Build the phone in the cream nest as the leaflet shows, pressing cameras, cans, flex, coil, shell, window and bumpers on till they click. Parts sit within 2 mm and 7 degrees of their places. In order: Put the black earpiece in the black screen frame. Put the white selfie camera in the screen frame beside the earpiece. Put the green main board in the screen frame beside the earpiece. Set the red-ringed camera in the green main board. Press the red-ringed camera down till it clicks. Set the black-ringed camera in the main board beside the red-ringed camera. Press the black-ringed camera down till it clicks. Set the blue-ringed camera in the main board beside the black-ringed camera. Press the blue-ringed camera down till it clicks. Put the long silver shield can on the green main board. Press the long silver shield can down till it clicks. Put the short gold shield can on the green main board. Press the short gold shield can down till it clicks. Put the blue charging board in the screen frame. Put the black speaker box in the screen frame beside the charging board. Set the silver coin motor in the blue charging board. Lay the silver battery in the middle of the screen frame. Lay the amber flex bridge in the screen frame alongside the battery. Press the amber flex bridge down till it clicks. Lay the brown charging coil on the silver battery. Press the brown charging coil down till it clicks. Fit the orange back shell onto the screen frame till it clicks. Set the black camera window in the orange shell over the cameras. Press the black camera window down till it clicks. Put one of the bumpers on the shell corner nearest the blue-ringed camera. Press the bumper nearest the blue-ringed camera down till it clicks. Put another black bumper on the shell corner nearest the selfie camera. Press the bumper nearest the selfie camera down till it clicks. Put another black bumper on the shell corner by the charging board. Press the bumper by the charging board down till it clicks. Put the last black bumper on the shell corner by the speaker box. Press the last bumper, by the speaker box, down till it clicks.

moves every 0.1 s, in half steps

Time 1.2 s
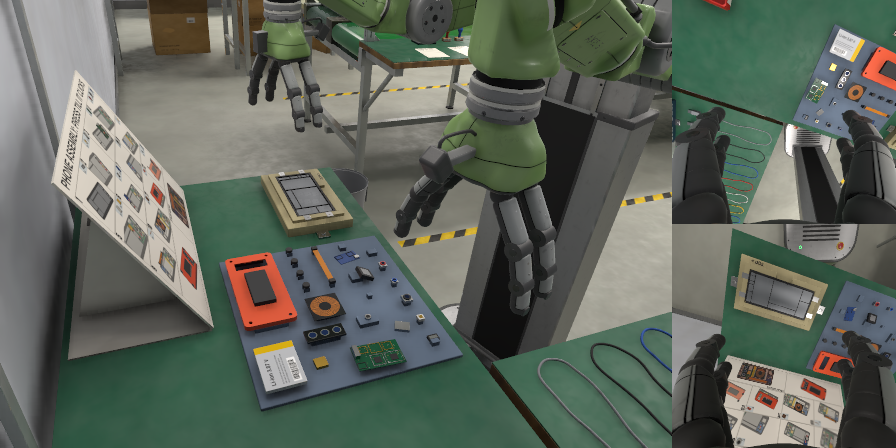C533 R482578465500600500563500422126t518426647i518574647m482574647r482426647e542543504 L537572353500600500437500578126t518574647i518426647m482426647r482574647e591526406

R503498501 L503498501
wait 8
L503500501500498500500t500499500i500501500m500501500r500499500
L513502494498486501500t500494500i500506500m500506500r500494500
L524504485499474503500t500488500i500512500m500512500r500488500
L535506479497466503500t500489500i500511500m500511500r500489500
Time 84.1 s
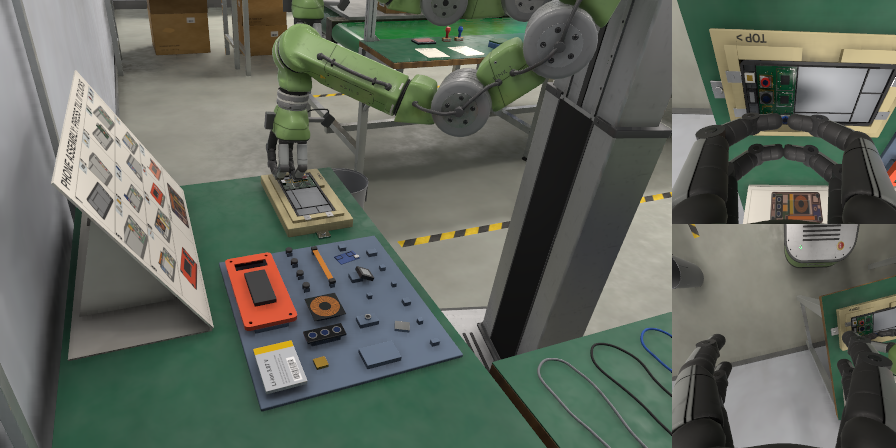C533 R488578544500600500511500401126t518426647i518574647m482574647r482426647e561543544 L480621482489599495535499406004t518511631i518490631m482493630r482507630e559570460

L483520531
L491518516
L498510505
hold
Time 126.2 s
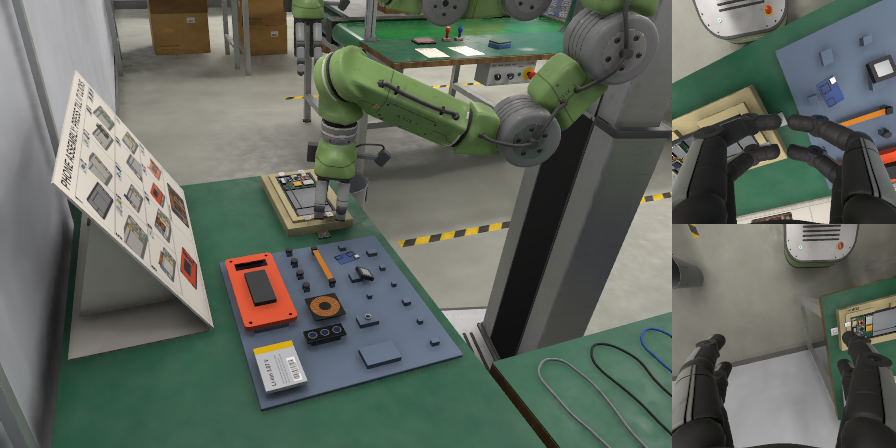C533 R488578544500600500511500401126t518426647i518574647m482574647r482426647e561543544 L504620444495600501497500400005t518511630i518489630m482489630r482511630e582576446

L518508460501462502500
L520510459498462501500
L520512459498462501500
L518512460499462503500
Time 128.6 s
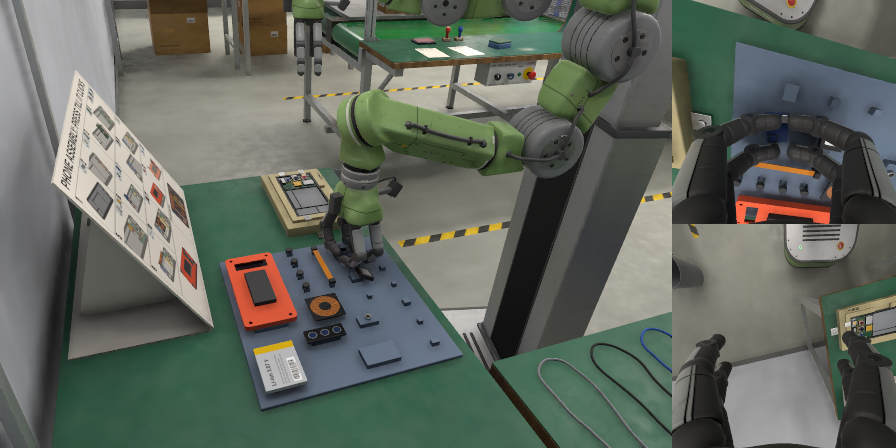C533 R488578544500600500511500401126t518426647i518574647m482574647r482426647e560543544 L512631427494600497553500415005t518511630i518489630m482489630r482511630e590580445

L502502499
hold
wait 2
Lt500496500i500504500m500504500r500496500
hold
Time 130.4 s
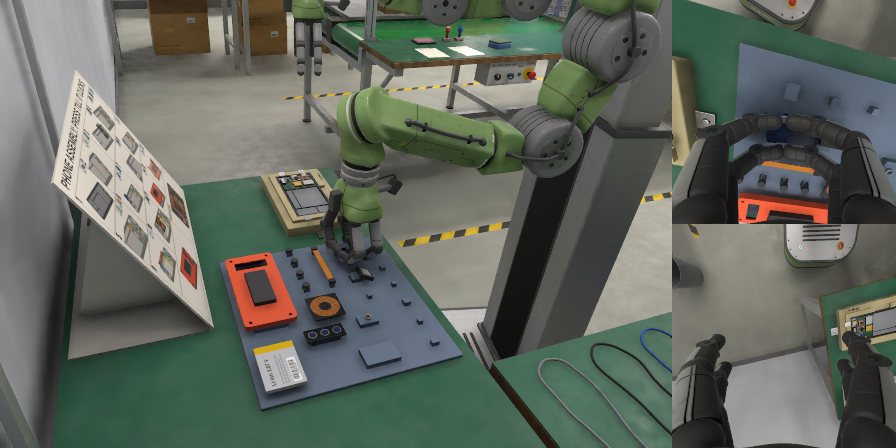C533 R488578544500600500511500401126t518426647i518574647m482574647r482426647e560543544 L512629427494600497553500415002t518509631i518490631m482493630r482507630e590580445

L480464533499506504500
L467466556499512504500
L454470575501516504500
L449478585502518506500
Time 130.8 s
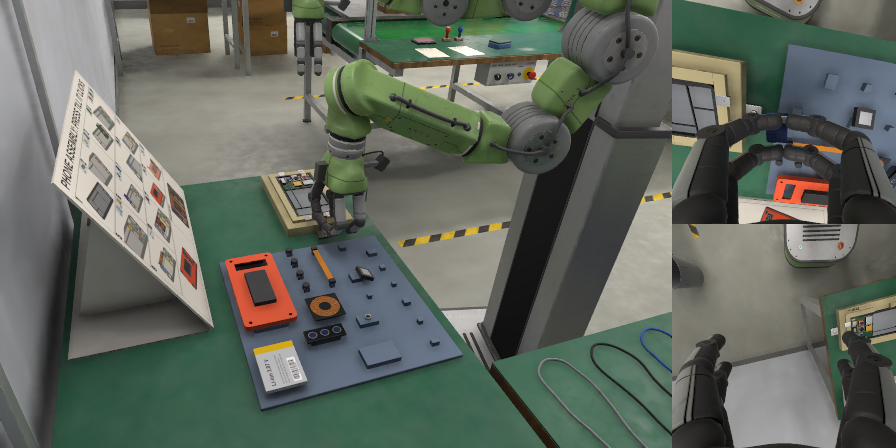C533 R488578544500600500511500401126t518426647i518574647m482574647r482426647e560543544 L505623438491600497546501411002t518509631i518490631m482493630r482507630e586579445

L449486585502516506500
L457496576502514506500
L463502564502512506500
L475510545504510505500
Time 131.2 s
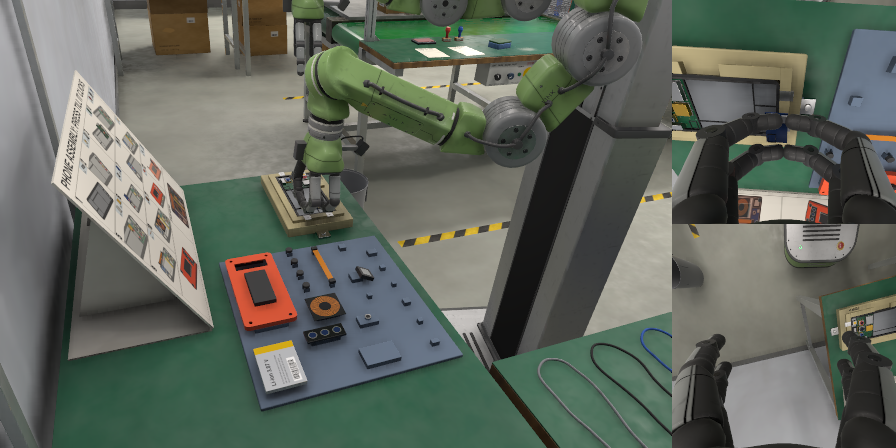C533 R488578544500600500511500401126t518426647i518574647m482574647r482426647e561543544 L494622455487599498536503407002t518509631i518490631m482493630r482507630e578578448

L486514526
L493512511
hold
L502502499
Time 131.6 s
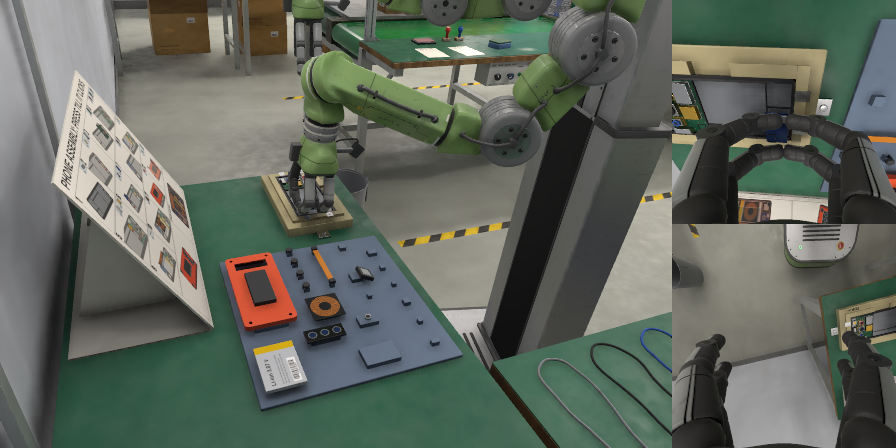C533 R488578544500600500511500401126t518426647i518574647m482574647r482426647e561543544 L493624457486599500535505406002t518509631i518490632m482493630r482507630e576578449

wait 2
L502498499
hold
L502504499506502504500
L501508497511502507500
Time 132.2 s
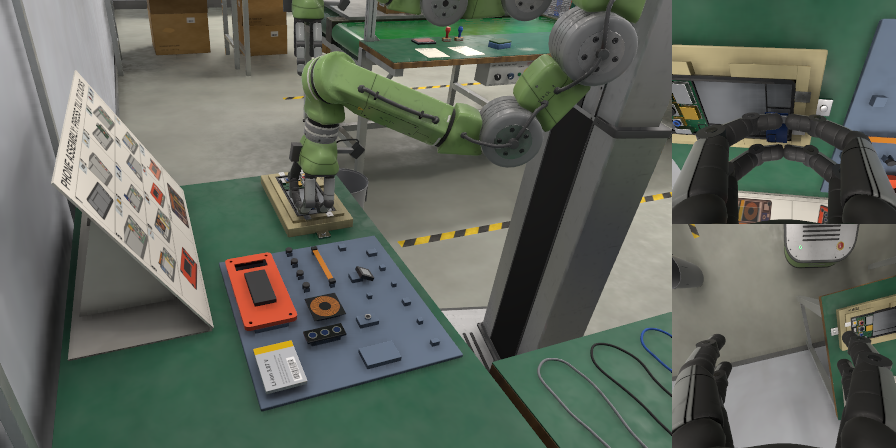C533 R488578544500600500511500401126t518426647i518574647m482574647r482426647e561543544 L493625457485599501534506406002t518509631i518490632m482493630r482507630e577578448

L503508497
L502504499503500503500
L502502499
hold
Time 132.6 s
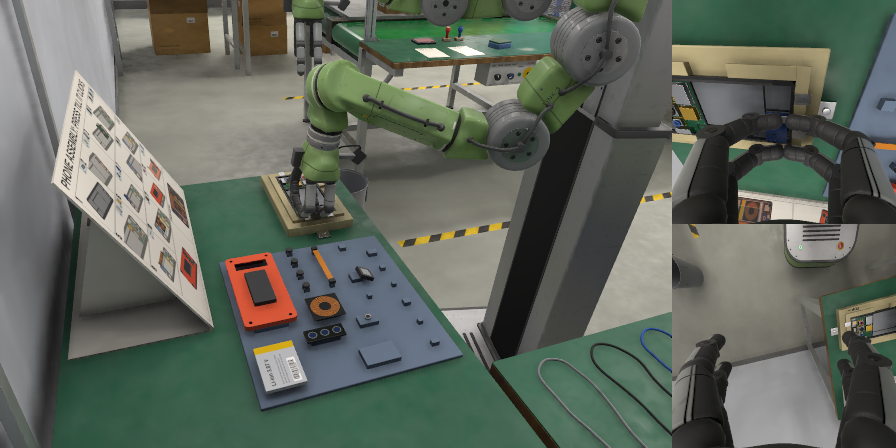C533 R488578544500600500511500401126t518426647i518574647m482574647r482426647e561543544 L493626457483598505534511406002t518509631i518490631m482493630r482507630e579579448

L504500499
L506500498
L504500499499500496500
L502500499497500491500
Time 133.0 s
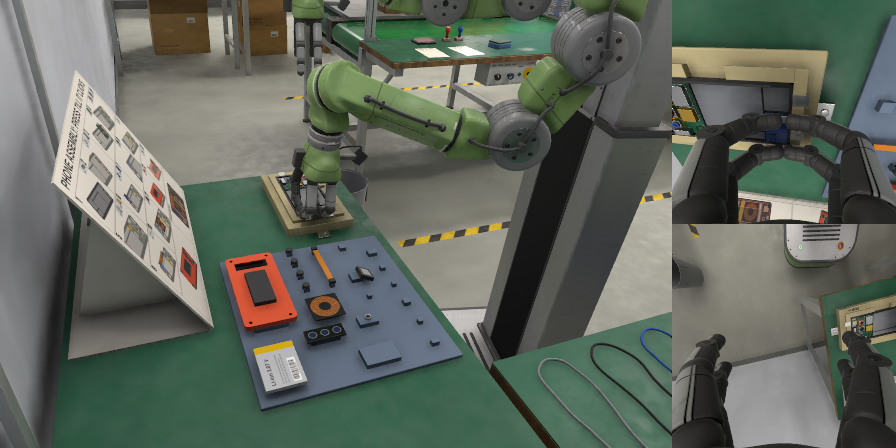C533 R488578544500600500511500401126t518426647i518574647m482574647r482426647e561543544 L493626457484599505534510406002t518509631i518490632m482493630r482507630e579579448

L501500502499500490500
L501500502499500490500
L500500500498500494500
hold
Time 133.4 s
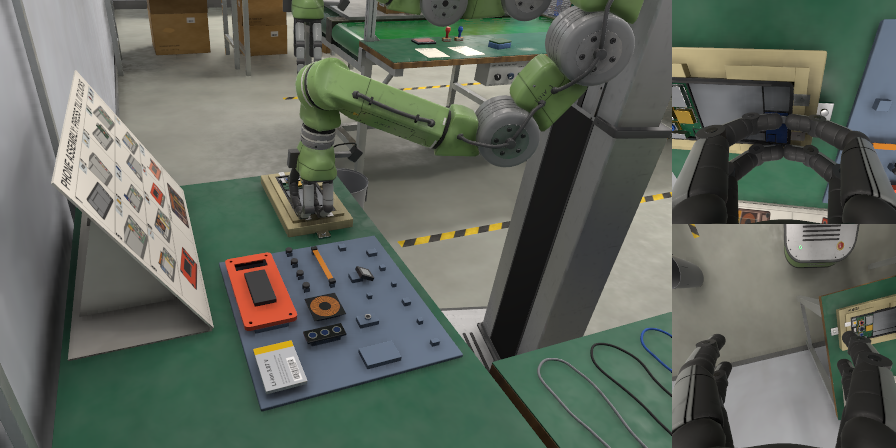C533 R488578544500600500511500401126t518426647i518574647m482574647r482426647e561543544 L493627457490599503534506406002t518509631i518490632m482493630r482507630e575578448

hold
Lt500498499i500504497
Lt500499500i500502499m500501500r500499500
Lt500501500i500499500m500499500r500501500
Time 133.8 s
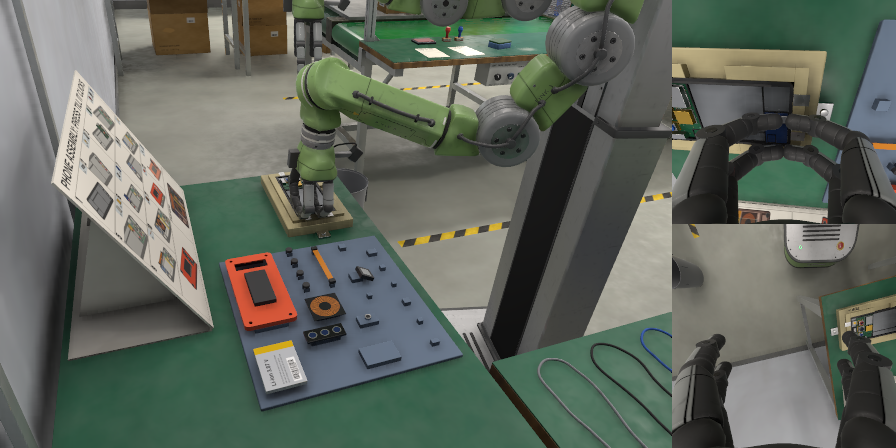C533 R488578544500600500511500401126t518426647i518574647m482574647r482426647e561543544 L493627457490599503534506406002t518509631i518490631m482493630r482507630e575578448

Lt500501500i500498500
Lt500503500i500497500m500498500r500502500
Lt500502500m500498500r500502500
Lm500498500r500502500
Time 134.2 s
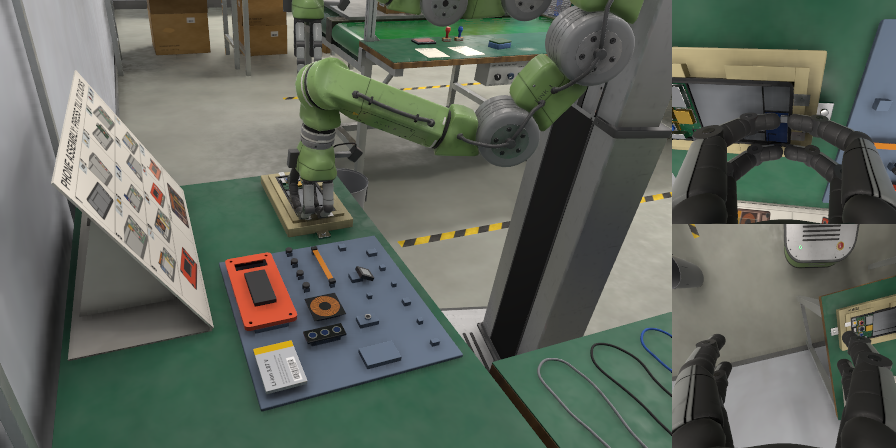C533 R488578544500600500511500401126t518426647i518574647m482574647r482426647e561543544 L493627457490599503534506406006t518511631i518488631m482492630r482508630e575578448

hold
hold
L502492499i500501499m500499500r500501500
L502486499
L502482499i500501500
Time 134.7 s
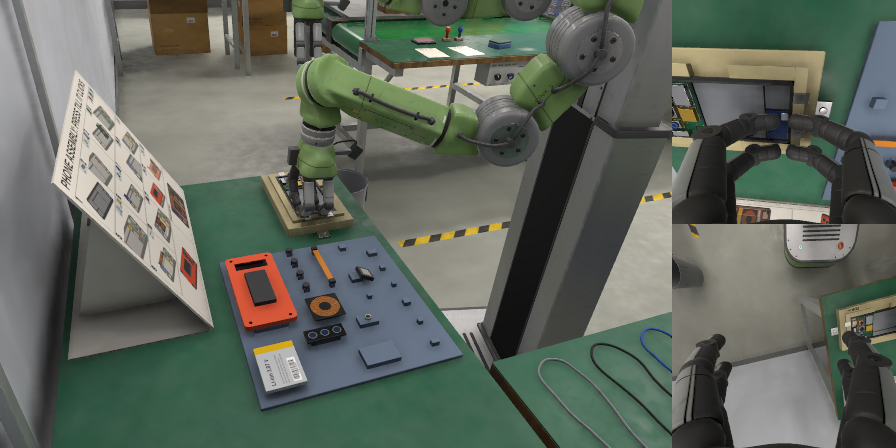C533 R488578544500600500511500401126t518426647i518574647m482574647r482426647e561543544 L493625457490599503534506406007t518511631i518488631m482490630r482510630e575577448

L502482499m500499501r500501501
hold
hold
hold
L506490492499500503500t500505500i500495500m500495500r500506500
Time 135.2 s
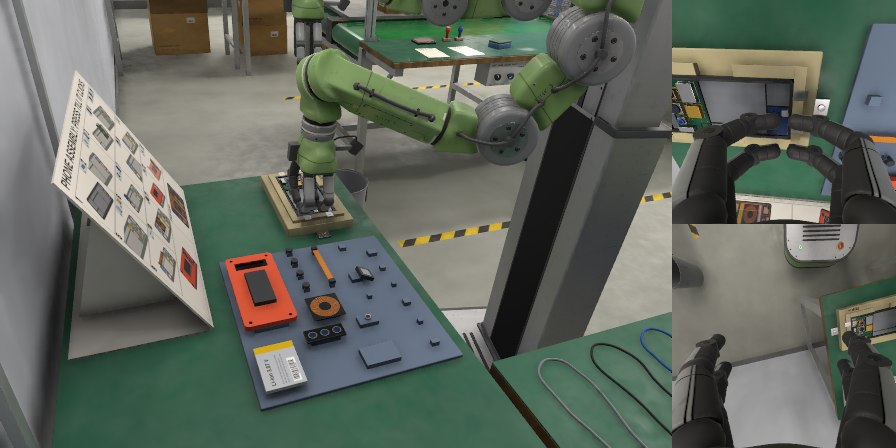C533 R488578544500600500511500401126t518426647i518574647m482574647r482426647e561543544 L493623457490599503534506406007t518511631i518489631m482489631r482511631e575577448

L512484481496500506500t500509500i500491500m500490500r500510500
L523482462494500513500
L532486445491500518500
L540490427489500523500
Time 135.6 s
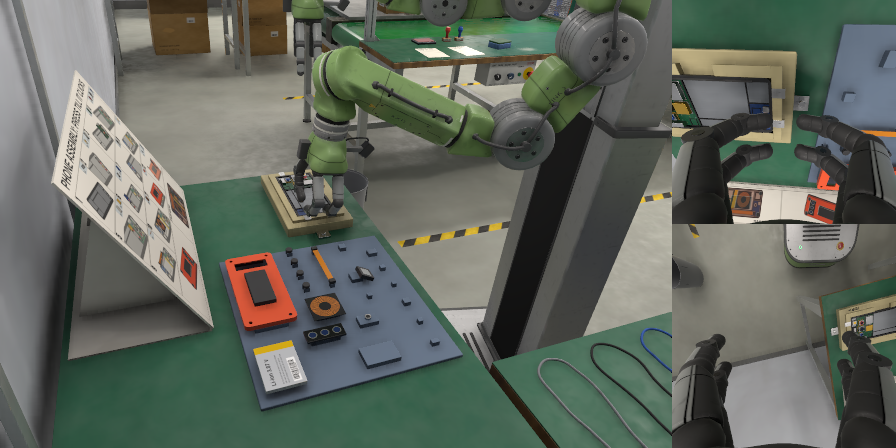C533 R488578544500600500511500401126t518426647i518574647m482574647r482426647e561543544 L497620450482598499534505406024t518520631i518480631m482480631r482520631e583579447

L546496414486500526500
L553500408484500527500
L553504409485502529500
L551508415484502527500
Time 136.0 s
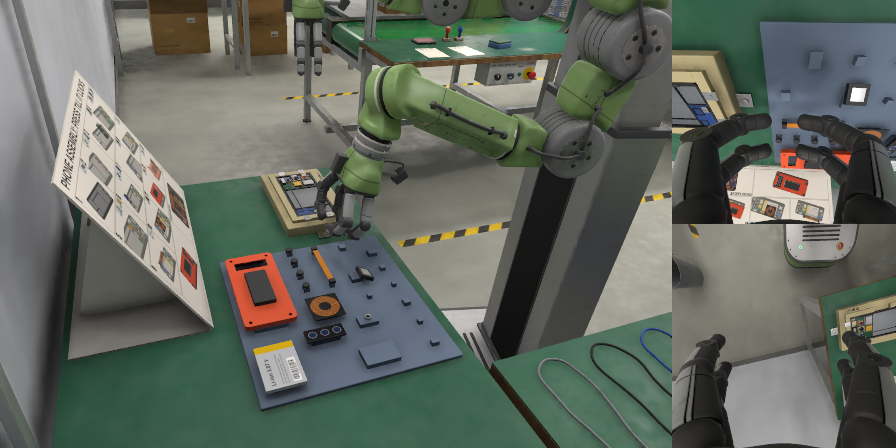C533 R488578544500600500511500401126t518426647i518574647m482574647r482426647e560543544 L506620431464593490532502405025t518520631i518480631m482479631r482521631e603581447

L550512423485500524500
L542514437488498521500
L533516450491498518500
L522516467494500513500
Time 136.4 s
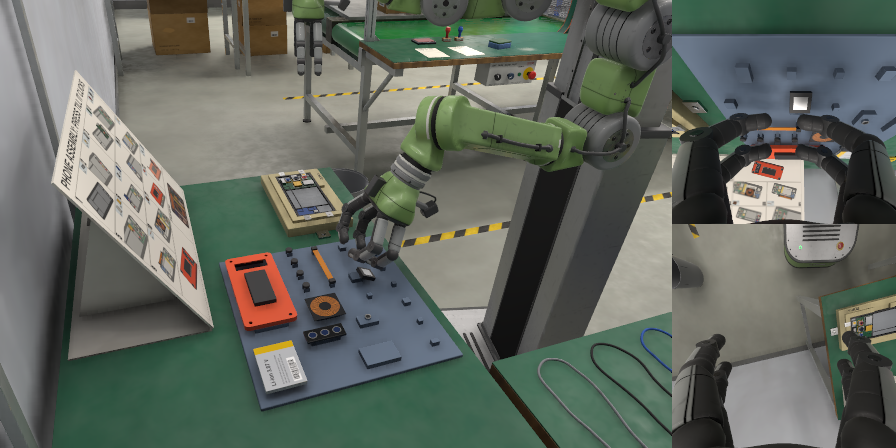C533 R488578544500600500511500401126t518426647i518574647m482574647r482426647e560543544 L515622418450585483532500405025t518520631i518480631m482479631r482521631e618579453

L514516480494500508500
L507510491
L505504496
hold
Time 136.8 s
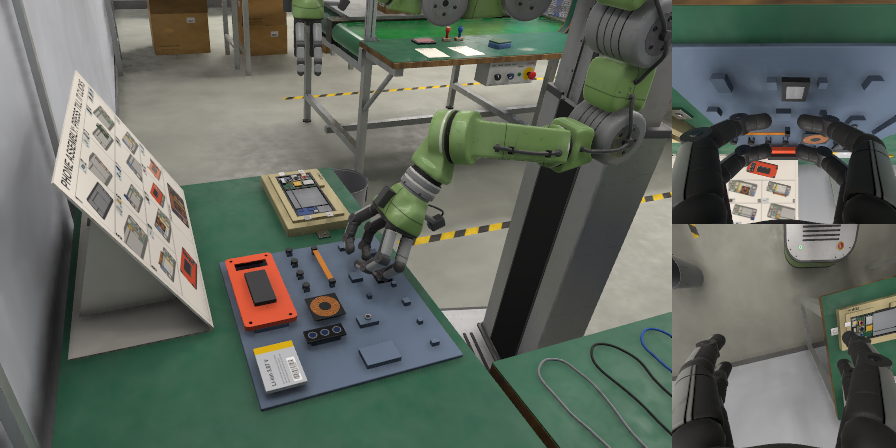C533 R488578544500600500511500401126t518426647i518574647m482574647r482426647e560543544 L516624415447583481532499405025t518520631i518480631m482479631r482521631e620578455

hold
L504496501501512496500t500501500i500499500
L505492502502526493500
L507492502503534490500
